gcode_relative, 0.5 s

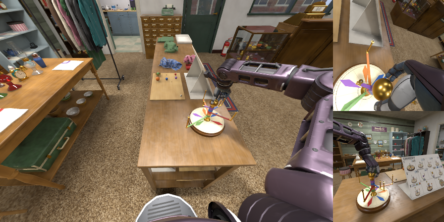R 526 -351 187, -15 21 -97, 56 -79 -26, 53, tips 13 6 105, 20 72 105, 5 72 106, -8 34 51, -18 34 46. Base. Head -10 47. Camera 130 -17 587, 67 -12 -73, -17 -98 0

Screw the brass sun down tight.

G91 G1 X0.2 Y1.3 Z2.6 A0.1 B0.2 C51.3 S52.8
M100 (thumb) 0.0 1.0 0.0
M100 (ring) 0.0 -0.6 3.4
M100 (little) 0.3 -0.8 2.5
